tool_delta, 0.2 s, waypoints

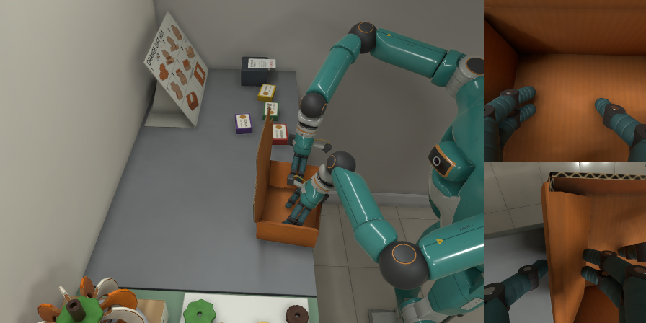R 164 879 902, -15 97 -20, -15 -22 -96, 37, tips 0 -28 144, 12 28 146, -12 26 146. L 132 897 759, -50 87 4, 19 6 98, 70, tips 0 44 146, 12 -43 147, -12 -43 147. Base. Camera 920, 0 67 74, 100 0 0

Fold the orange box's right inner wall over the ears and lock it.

R500500510515501501484t500505500i500498500m500498500 L492501513498498500498t500502500i500500500m500507501 B500500500
